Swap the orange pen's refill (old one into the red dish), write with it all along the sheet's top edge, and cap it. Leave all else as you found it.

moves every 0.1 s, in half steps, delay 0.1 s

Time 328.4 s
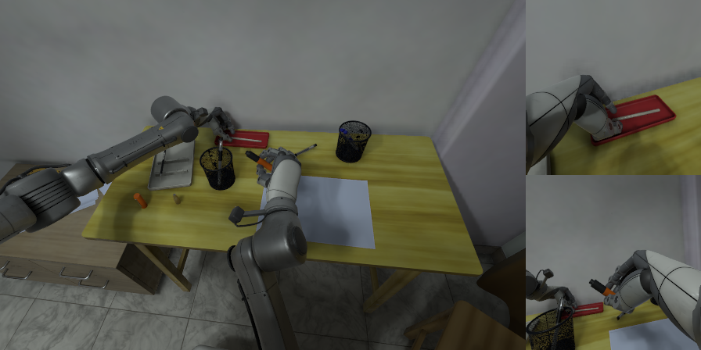C552 R495620355462551578554444563009t516533635i525559635m505559634r488569632e513652225 L465653416551585492485500401009t516468634i517431635m507453579r489456571e385606322

L499456498
L499446498
L498442497500498500500
L493446493500492500500
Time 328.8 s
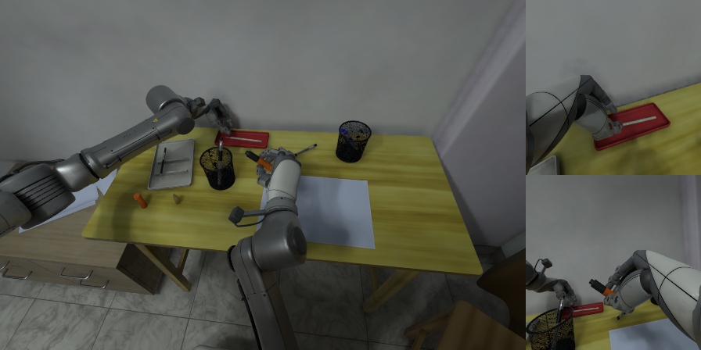C552 R495620355462551578554444563009t516533635i525559635m505559634r488569632e513652225 L465644416551585493485501401009t516468634i517431635m507453579r489456571e383604323

L486460485497486499500
L477478479497478499500
L471490473497470499500
L467498471497466499500
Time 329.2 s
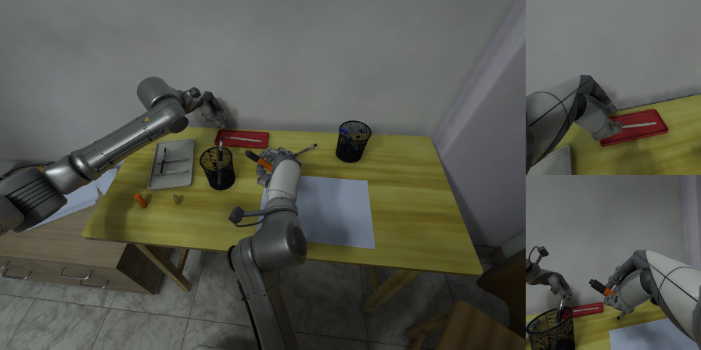C552 R495620355462551578554444563009t516533635i525559635m505559634r488569632e513652225 L461637413552585499498499400009t516468634i517431635m507453579r489456571e378605322

L466500469496464498500
L466502469496464498500
L465502468497464499500e491532475
L465502468499464498500e494530475
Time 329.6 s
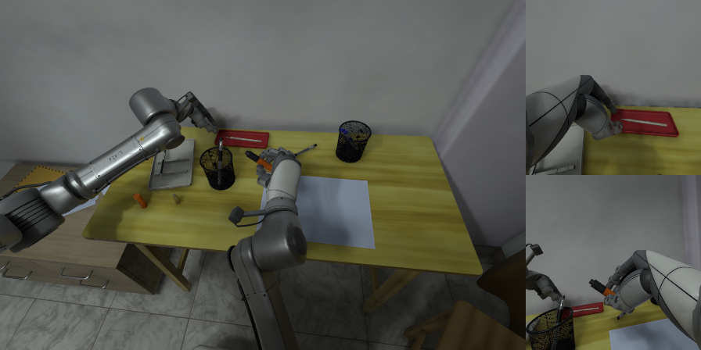C552 R495620355462551578554444563009t516533635i525559635m505559634r488569632e513652225 L454637408552585511525497403009t516468634i517431635m507453579r489456571e374613315

L466502469499464498500e500528474
L468502468496464498500e506526477
L468502468496464498500e508526478
L466502469499462498500e510526479
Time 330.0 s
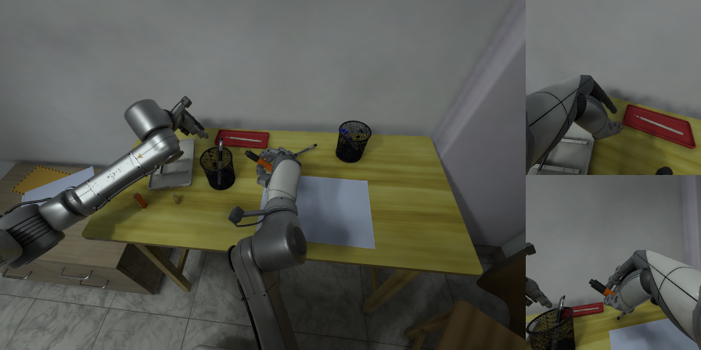C552 R495620355462551578554444563009t516533635i525559635m505559634r488569632e513652225 L446637402549584523550495414009t516468634i517431635m507453579r489456571e373620309

L466502469499462498500
L468502468497464499500
L468502468497464499500
L469502470499464498500
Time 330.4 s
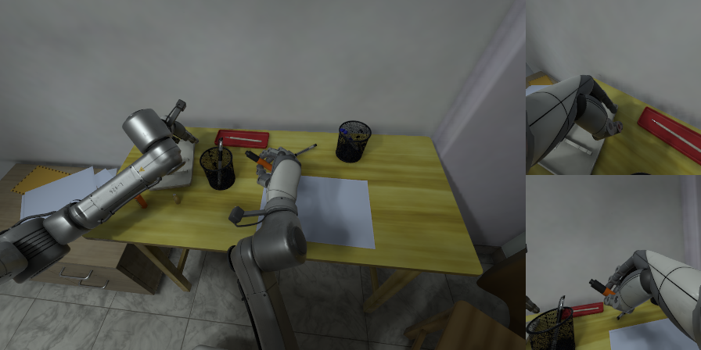C552 R495620355462551578554444563009t516533635i525559635m505559634r488569632e513652225 L438637396543583535571493430009t516468634i517431635m507453579r489456571e375625304

L469502470499462498500
L469502470498462497500e519514488
L468502468499464498500
L467502471499464498500
